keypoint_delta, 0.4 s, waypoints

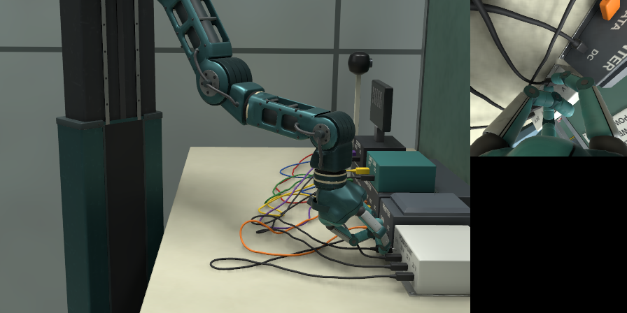R 269 452 1180, 65 76 1, 76 -65 -1, 20, tips 0 29 106, 12 7 151, -11 6 150. Base. Camera 480, 0 23 97, 100 -1 0

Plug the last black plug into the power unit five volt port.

R506500500512490500490509501t500500500i485491491m514492491 B500500500
